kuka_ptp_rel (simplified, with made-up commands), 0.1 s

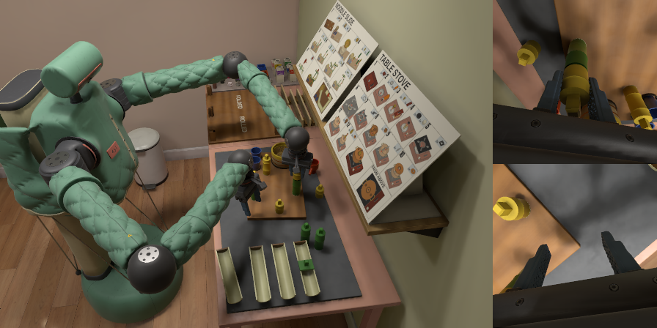R joints 96 47 -99 120 -101 86 -79, 694 -170 113, 18 -9 -98, -45 -89 -1, 70. L joints 100 18 -103 83 -88 89 -43, 866 -18 140, 6 18 -98, -96 30 -1, 32. Torso joints 511. Camera 769 -1113 1155, -7 75 -66, 100 6 -4

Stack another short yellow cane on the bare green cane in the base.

L: PTP_REL {A1 -0.17, A2 -0.03, A3 -0.07, A4 -0.04, A5 -0.13, A6 -0.14, A7 0.02}
L: GRIP(22.9)
